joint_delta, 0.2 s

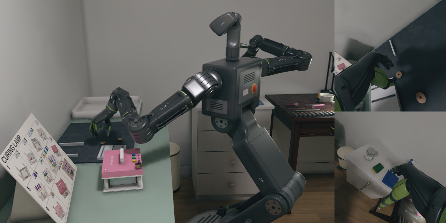R joints 85 130 -64 125 82 -76 39, 220 -565 258, 2 -1 -100, 74 -67 2, 96, tips 15 -12 123, 21 106 124, 4 106 125, -13 107 122, -28 104 102. L joints 36 54 -32 105 27 -96 71, 503 401 69, 0 0 -100, -68 -73 0, 35, tips 15 -22 125, 24 -72 125, 6 -72 125, -10 -40 66, -21 -39 59. Torso joints 382. Base. Camera -670 1340 661, 60 -74 -31, -78 -62 -2

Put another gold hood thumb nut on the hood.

Rt500500500i500500500r500500500 L495498498497496506502499t500500500m500501500r500500500l500500500 B500500500
